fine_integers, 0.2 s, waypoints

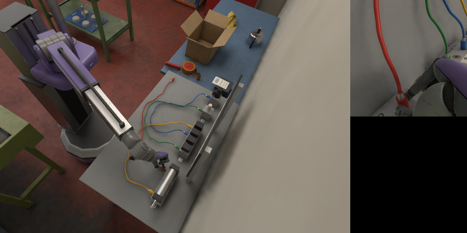R 841 -274 58, 60 -36 -71, 5 91 -42, 0, tips 18 37 121, 16 62 122, 7 32 70, -8 29 64, -17 31 56. Base. Camera 927 -569 1126, -13 50 -86, 91 40 10
84084,-27360,5831,-1173,24356,-5571,0,1830,3688,12117,1579,6165,12210,680,3246,6964,-771,2860,6364,-1731,3078,5635,0,0,0

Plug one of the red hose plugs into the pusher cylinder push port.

85029,-27581,5859,-1386,24327,-5496,52,1807,6277,10921,2179,3177,11010,676,3247,6952,-798,2871,6227,-1641,3101,5762,-2,2,0
